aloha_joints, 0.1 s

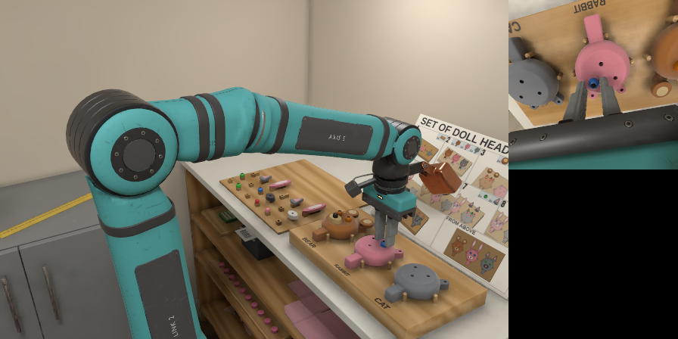R joints -15 -10 119 0 72 5, 519 125 99, 0 0 -100, -17 99 0, 21. Base. Camera -10 -617 666, 28 87 -41, 95 -32 -3
[-0.266, -0.180, 2.070, -0.002, 1.251, 0.094, 0.19, 0.000, 0.000, 0.000]

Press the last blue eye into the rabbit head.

[-0.283, -0.187, 2.042, -0.002, 1.286, 0.111, 0.19, 0.000, 0.000, 0.000]
